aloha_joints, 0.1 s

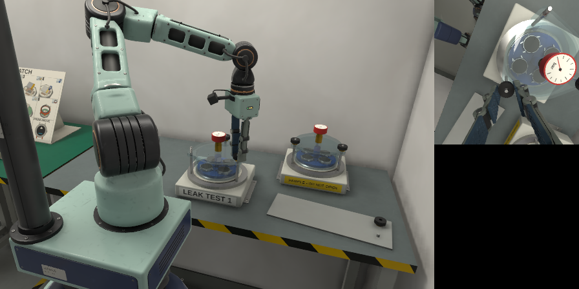R joints -43 57 -90 120 61 74 156, 406 -137 1005, 1 0 -100, 76 65 1, 29. Torso joints 394. Base. Camera -475 -323 1437, 87 25 -41, 29 -96 3
[-0.747, 0.993, -1.567, 2.093, 1.065, 1.291, 2.727, 0.21, 0.394, 0.000, 0.000, 0.000]

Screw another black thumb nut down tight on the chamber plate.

[-0.742, 1.020, -1.576, 2.088, 1.081, 1.315, 2.872, 0.13, 0.394, 0.000, 0.000, 0.000]
